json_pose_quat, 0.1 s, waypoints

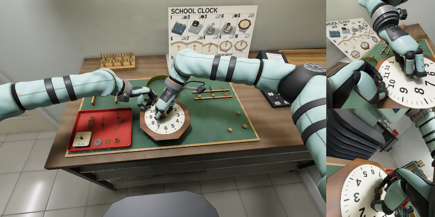R 438 -42 67, 0 1 -100, -63 78 1, 9, tips 15 24 90, 15 55 91, 6 37 61. L 483 4 64, -34 -36 -87, -71 70 -1, 0, tips 15 -31 90, 16 -48 92, 5 -37 62. Base. Head -5 46. Camera 148 -7 521, 58 -6 -81, -8 -100 1
{"right": {"position": [0.438, -0.042, 0.067], "rotation": [0.002, -0.333, 0.943, 0.004], "gripper": 0.009, "thumb": [0.015, 0.024, 0.090], "index": [0.015, 0.055, 0.091], "middle": [0.006, 0.037, 0.061]}, "left": {"position": [0.483, 0.004, 0.064], "rotation": [0.234, 0.370, -0.893, 0.104], "gripper": 0.000, "thumb": [0.015, -0.031, 0.090], "index": [0.016, -0.048, 0.092], "middle": [0.005, -0.037, 0.062]}, "base": [0.000, 0.000, 0.000], "head": [-0.086, 0.801]}

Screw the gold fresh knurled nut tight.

{"right": {"position": [0.436, -0.041, 0.068], "rotation": [-0.004, -0.637, 0.771, 0.002], "gripper": 0.008, "index": [0.015, 0.051, 0.091], "middle": [0.005, 0.037, 0.062]}, "left": {"position": [0.483, 0.005, 0.064], "gripper": 0.001, "thumb": [0.014, -0.031, 0.090], "middle": [0.005, -0.037, 0.063]}, "head": [-0.082, 0.801]}
